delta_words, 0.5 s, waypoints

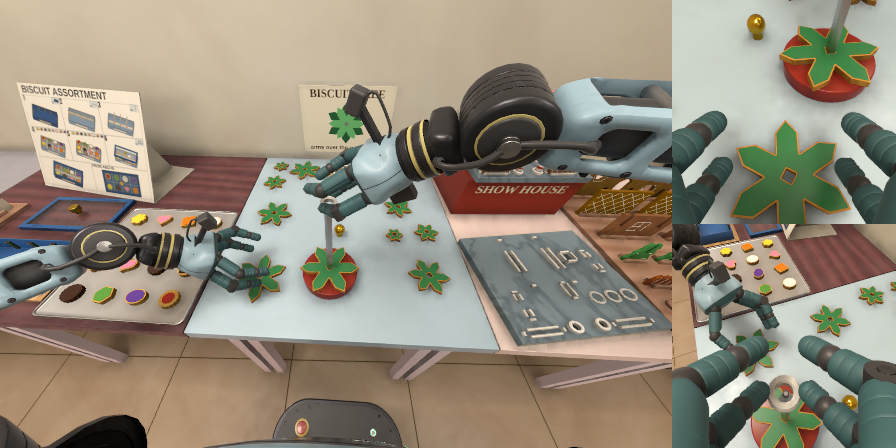R -17 213 268, -73 60 32, 39 0 92, 19, tips 19 -18 131, 19 17 131, -19 18 131, -19 -18 131. L -170 394 266, 73 61 31, 39 0 -92, 76, tips 19 46 131, 19 -46 131, -19 -46 131, -19 46 131. Base. Head 3 47. Camera 461, 0 73 68, 100 0 0

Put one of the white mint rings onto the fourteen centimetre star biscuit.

R near 1 tipaway 0 open 1t500500500i500500500m500492498r500508497 L right 5 down 12 near 3 ccw 3 open 1t500500500i500500500m500499500 B500500500 E501500
